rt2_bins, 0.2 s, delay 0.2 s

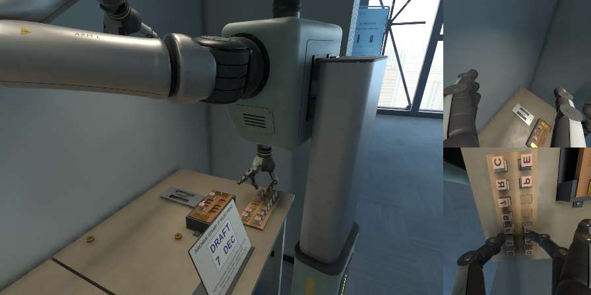R 209 -206 876, -1 2 -100, 98 19 -1, 38, tips 0 -28 145, 23 101 131, 0 27 146, -23 102 129. L 491 136 1457, 67 -60 -43, -67 -74 -1, 126, tips 0 76 145, 23 -74 147, 0 -74 147, -23 -74 147. Base. Camera -237 598 1423, 59 -71 -37, -77 -63 -3

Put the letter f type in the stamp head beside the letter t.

0 126 126 121 128 128 128 178 128 128 128 128 128 128 128 128 128 128 128 128 128 128 128 128 128 128 0 128 128 128 128 128 128 128 128 128 128 128 128 128 128 128
